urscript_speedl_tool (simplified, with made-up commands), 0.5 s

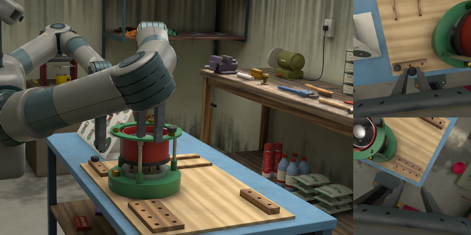R -57 379 1449, 0 100 0, 66 0 -75, 60. L -244 544 1913, 0 100 0, 40 0 -91, 28. Base. Camera 646, 1 22 98, 100 -4 0

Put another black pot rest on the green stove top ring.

right: speedl(in_tool([0.000, 0.001, 0.000, 0.00, 0.00, 0.00]), a=5)
right: rq_move(135)
left: speedl(in_tool([-0.008, 0.144, -0.181, 0.00, 0.00, 0.00]), a=5)
left: rq_move(217)
set_base([0.000, 0.000, 0.000])
